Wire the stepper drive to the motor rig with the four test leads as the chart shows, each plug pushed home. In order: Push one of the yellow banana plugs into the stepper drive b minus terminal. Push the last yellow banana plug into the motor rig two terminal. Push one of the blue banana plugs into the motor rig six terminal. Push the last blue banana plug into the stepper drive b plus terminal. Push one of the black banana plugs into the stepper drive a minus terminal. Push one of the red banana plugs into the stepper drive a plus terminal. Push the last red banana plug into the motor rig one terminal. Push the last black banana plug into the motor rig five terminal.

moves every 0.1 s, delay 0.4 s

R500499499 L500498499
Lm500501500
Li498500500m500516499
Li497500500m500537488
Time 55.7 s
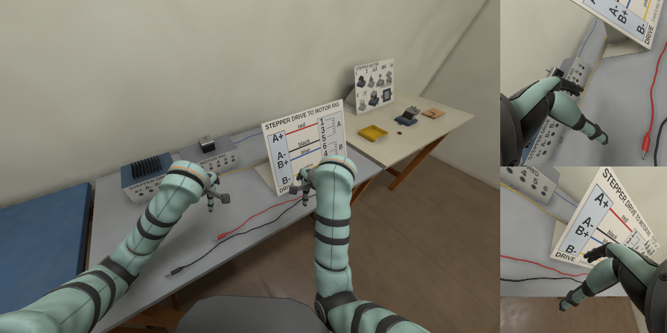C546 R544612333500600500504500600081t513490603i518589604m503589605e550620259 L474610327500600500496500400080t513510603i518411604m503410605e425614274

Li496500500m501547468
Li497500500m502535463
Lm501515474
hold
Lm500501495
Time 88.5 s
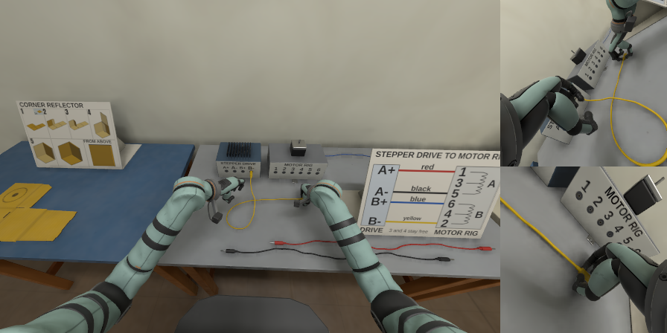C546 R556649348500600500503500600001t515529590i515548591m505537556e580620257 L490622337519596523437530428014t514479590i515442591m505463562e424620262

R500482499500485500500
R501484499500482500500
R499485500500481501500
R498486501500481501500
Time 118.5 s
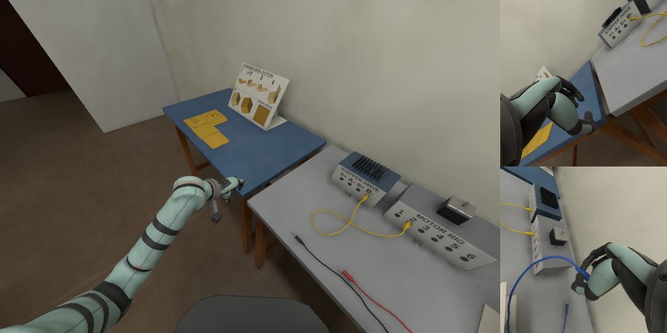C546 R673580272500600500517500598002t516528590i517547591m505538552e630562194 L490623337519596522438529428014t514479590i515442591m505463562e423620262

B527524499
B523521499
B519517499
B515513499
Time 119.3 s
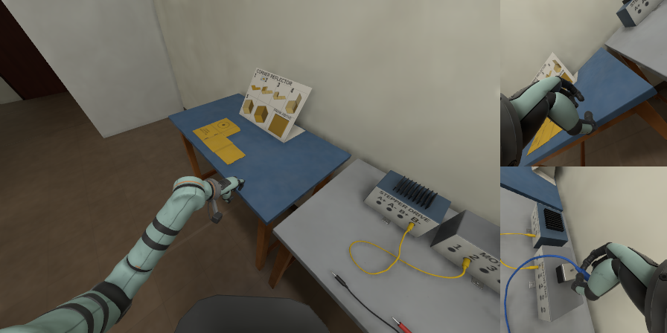C546 R673580271500600500517500598002t517528590i517547591m505538552e631562193 L490623337519596522438529428014t514479590i515442591m505463562e424620261

hold
hold
hold
hold
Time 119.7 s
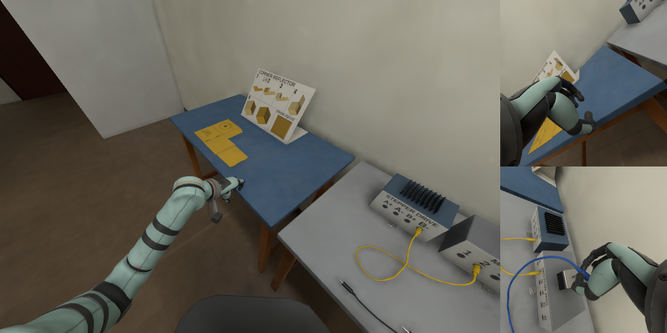C546 R673580271500600500517500598002t517528590i517547591m505538552e631562193 L490623337519596522438529428014t514479590i515442591m505463562e424620261

hold
hold
R499498498
R499494495498496499500
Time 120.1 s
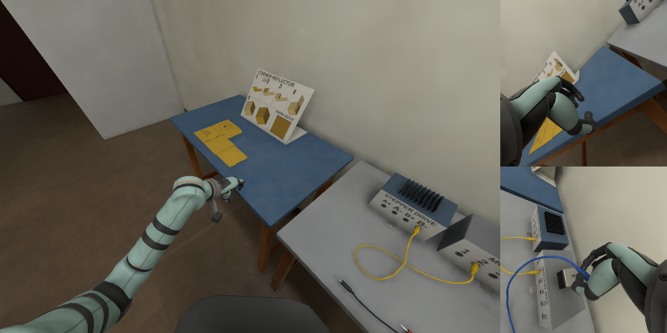C546 R673580272500600500517500598002t517528590i517547591m505538552e630562194 L490622337519596522437529428014t514479590i515442591m505463562e423620262

R500490491496492499500
R501492481494489499500
R502496470492487498500
R502499464491485497500
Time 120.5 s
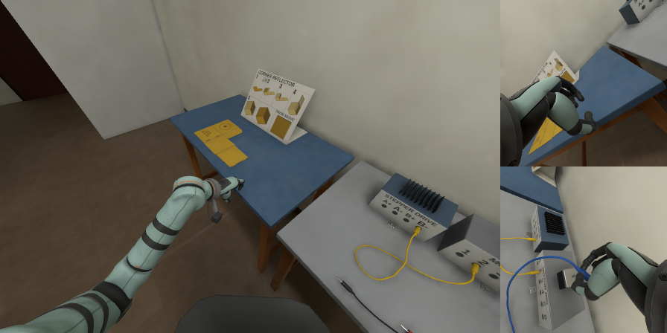C546 R673580272500600500517500598002t517528590i517547591m505538552e630562194 L490622337519596522437529428014t514479590i515442591m505463562e423620262

R502501464490484497500
R501509473490483498500
R500519483490483498500
R500529492490484498500
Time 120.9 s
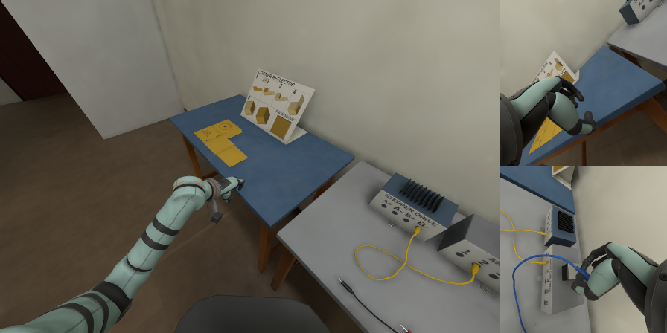C546 R674578263503600492502508600002t517528590i517547591m505538552e630558193 L490622337519596522437529428014t514479590i515442591m505463562e423620262

R499535499490484497500t500508497
R498536501490483497500
R497537500490483498500
R498540500491484498500
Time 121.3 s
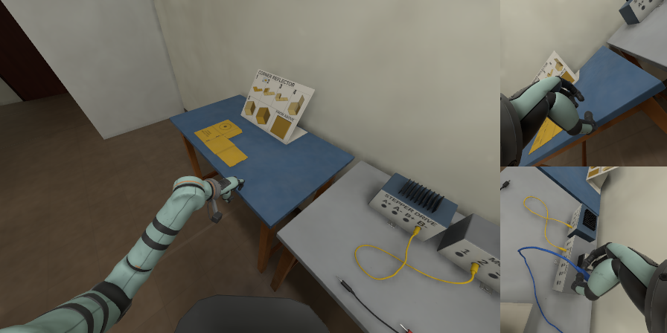C546 R675583251511597479477523595002t517528590i517547591m505538552e629557191 L490622337519596522438530428014t514479590i515442591m505463562e423620262

R499543499492486497500e500524511
R501547498494490498500e496531510
R503549497497494499500
R503543496
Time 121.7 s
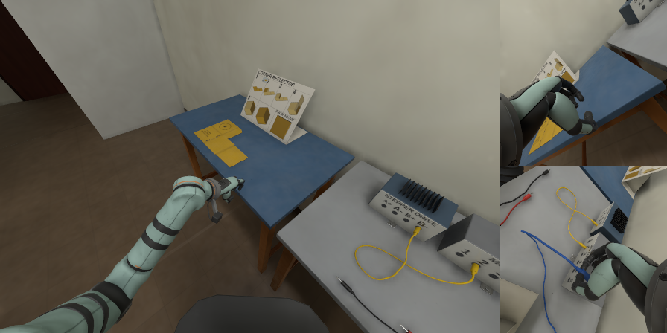C546 R675600250520593468456538581002t516528590i517547591m505538552e630562195 L490622337519596522437529428014t514479590i515442591m505463562e423620262

R502535497
R501527498
R501522500
R501518501
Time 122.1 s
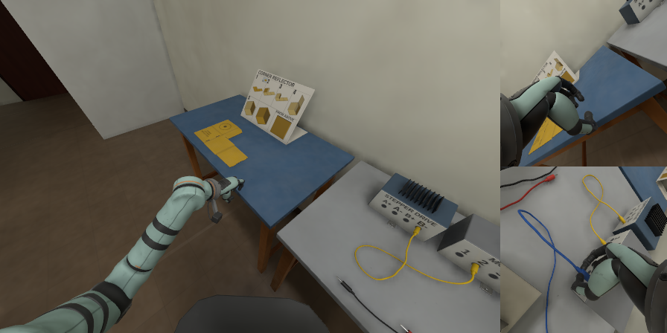C546 R676621250528589464444546569002t516528590i517547591m505538552e629574200 L490623337519596522438529428014t514479590i515442591m505463562e423620262

R501515500
R500508499
R499501500
hold
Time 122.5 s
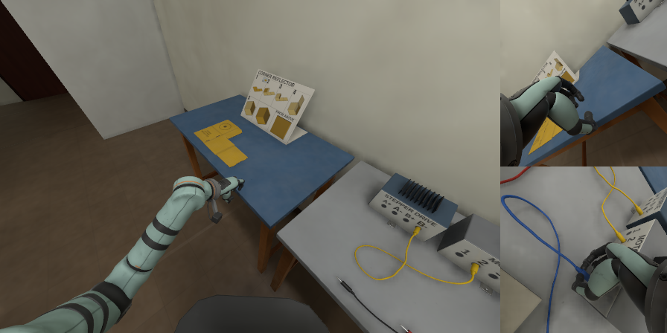C546 R677635249528589464444546569002t516528590i517547591m505538552e627582203 L490623337519596522438529428014t514479590i515442591m505463562e423620262

hold
hold
hold
hold
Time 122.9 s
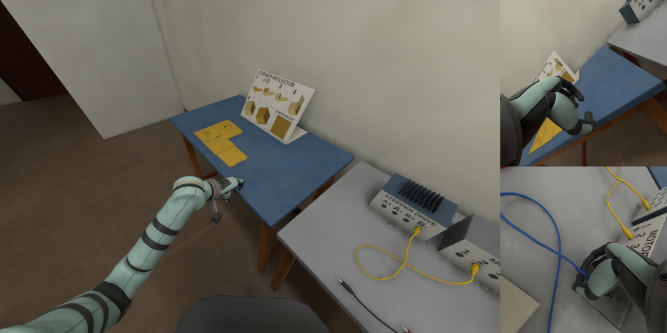C546 R678640250528589464444546569002t516528590i517547591m505538552e626585204 L490623337519596522437529428014t514479590i515442591m505463562e423620262

hold
hold
hold
hold
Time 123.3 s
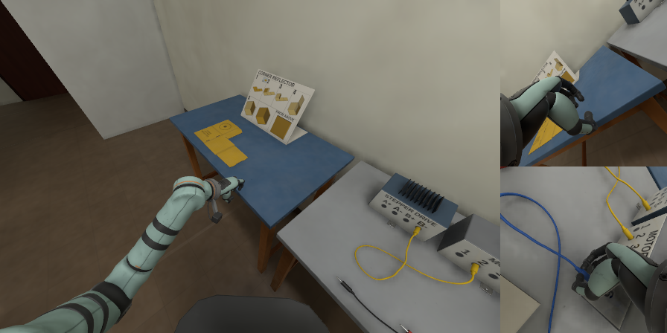C546 R678640250529589464444546569002t516528590i517547591m505538552e626585204 L490623337519596522437529428014t514479590i515442591m505463562e423620262

hold
hold
hold
hold
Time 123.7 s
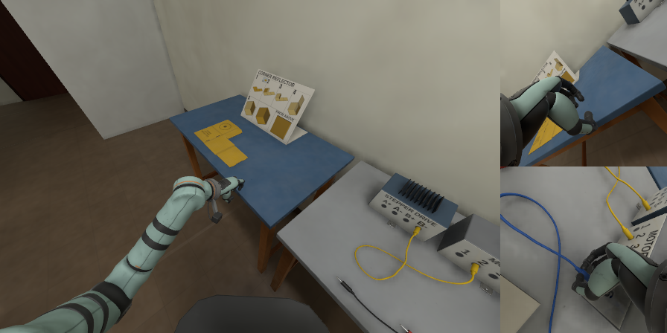C546 R678640250529589464444546569002t516528590i517547591m505538552e626585204 L490623337519596522437529428014t514479590i515442591m505463562e423620262

R500498499
R500498499501501499500
R500498499
R501498499501501499500
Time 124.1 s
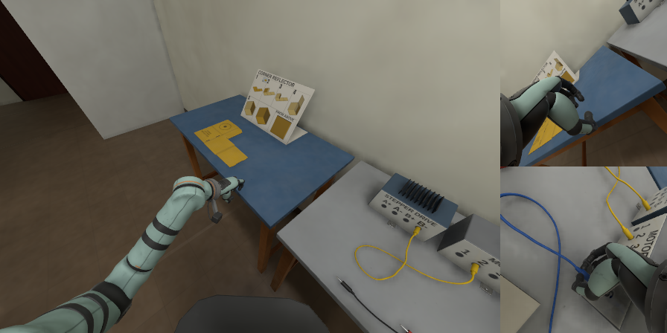C546 R678640250529589464444546569002t516528590i517547591m505538552e626585204 L490623337519596522437529428014t514479590i515442591m505463562e423620262

R502498501
R502499502
R501499502
R501498501
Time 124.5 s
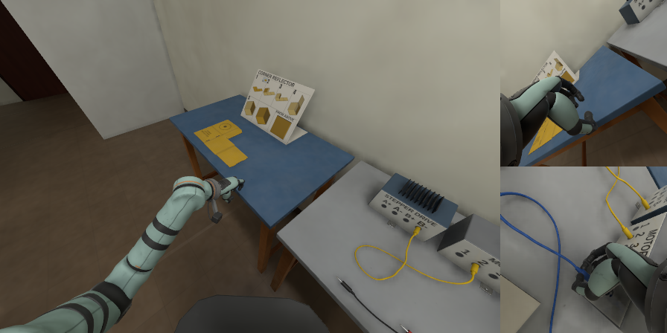C546 R678639249529589464445546570002t516528590i517547591m505538552e626585204 L490623337519596522437529428014t514479590i515442591m505463562e423620262

hold
R500498500
R500498500
hold
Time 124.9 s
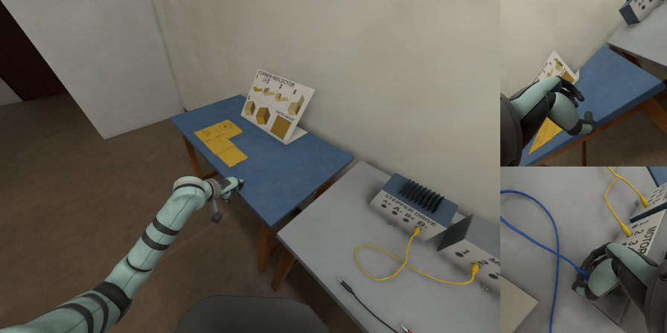C546 R679640250529589465446546571002t516528590i517547591m505538552e626585205 L490623337519596522437529428014t514479590i515442591m505463562e423620262

hold
R500498501501499498500t502514492i502487492m500500501
R500497501502498497500t503521487i503481486
R500497501503497495500
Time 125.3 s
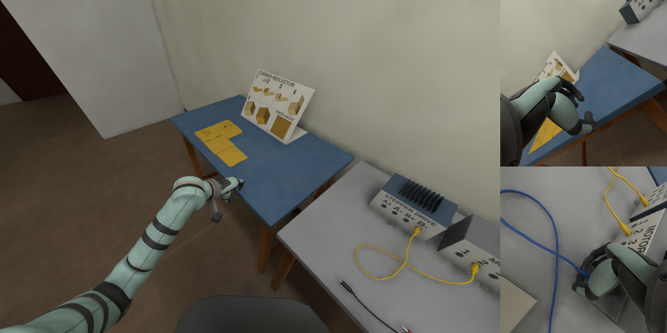C546 R680640251529589465446546571002t516528590i517547591m505538552e627585206 L490623337519596522437529428014t514479590i515442591m505463562e423620262

R501498502504495494500t503521487i505480486
R503497503505494493500i505480485m500500499
R504498504506495493500
R505498505506495493500
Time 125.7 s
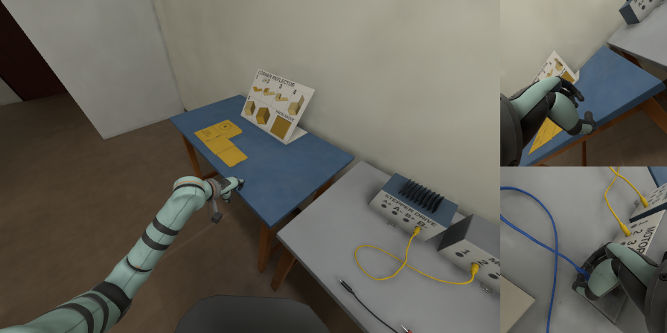C546 R680639251532589467446546570001t516529589i516547591m505538553e626586205 L490623337519596522438529428014t514479590i515442591m505463562e423620262

R506497506506494492500
R507497506505495493500
R507497507503497495500e497507504
R508497507502498497500
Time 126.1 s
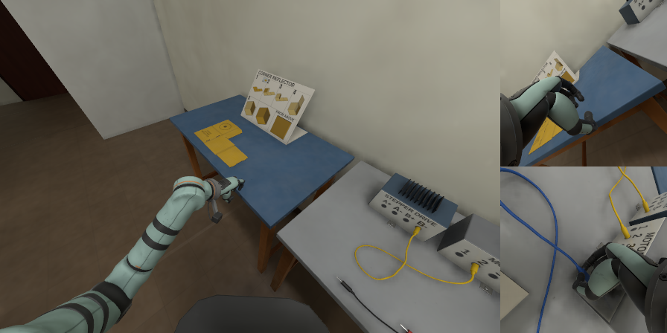C546 R682639253542587476445546570000t516530589i515547591m505538553e624588202 L490623337519596522437529428014t514479590i515442591m505463562e423620262

R508497508
R508497508
R508497507
hold
